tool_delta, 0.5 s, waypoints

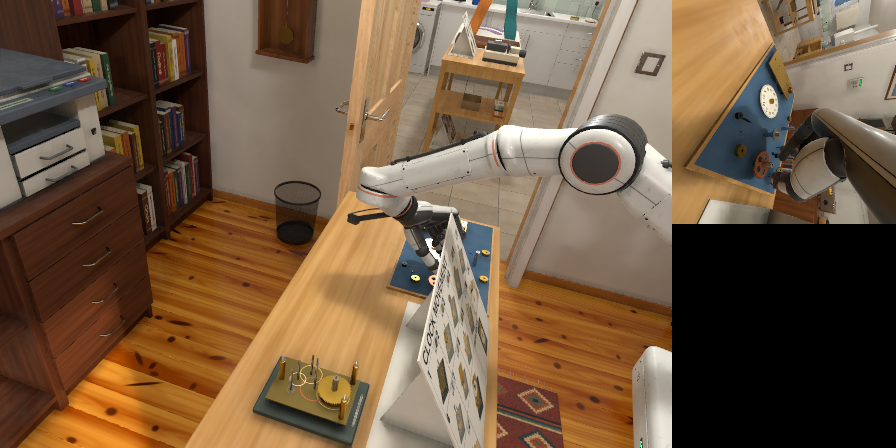R 326 658 878, 51 79 -34, 55 0 84, 10, tips 21 44 177, 22 89 178, 9 62 106, -14 57 94, -30 55 84. Base. Camera 1537, 6 54 84, 99 -10 0

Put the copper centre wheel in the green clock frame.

R513501517500500500502t500499500i499501500m500500499r500500500l500500500 B500500500
